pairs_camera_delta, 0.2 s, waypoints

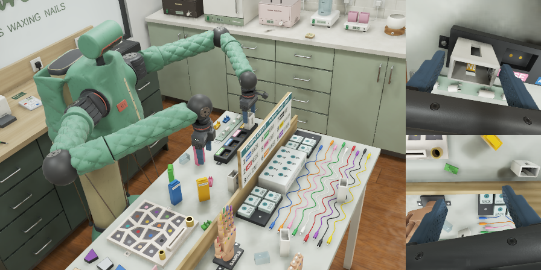R 7 72 1555, 9 82 57, 34 -56 75, 76. L 237 -94 2127, 9 82 57, -52 52 -67, 75. Base. Camera 1246, -9 -82 -57

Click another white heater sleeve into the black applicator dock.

R: position x=+12 y=-6 z=+13 rotation rx=-0.4 ry=+2.0 rz=+0.0 | L: position x=-3 y=-22 z=-17
